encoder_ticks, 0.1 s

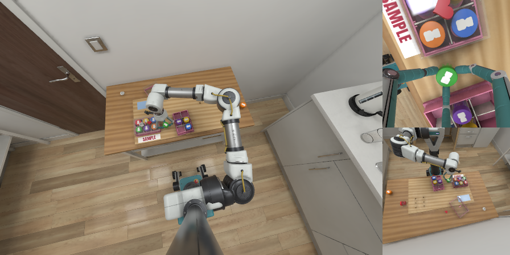R joints 114 12 -103 85 -73 82 -62, 523 93 53, 0 0 -100, 66 -75 0, 36, tips 0 -23 198, 21 13 199, -22 12 199. Torso joints 250. Base. Camera 147 -15 898, 35 -7 -93, -21 -98 0
3340,2182,872,3010,1213,2978,1345,36,0,-23,198,21,13,199,-22,12,199,250,0,0,2048

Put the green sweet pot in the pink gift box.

3357,2183,882,3002,1229,2998,1356,21,0,-14,196,8,5,195,-8,4,195,250,0,0,2048
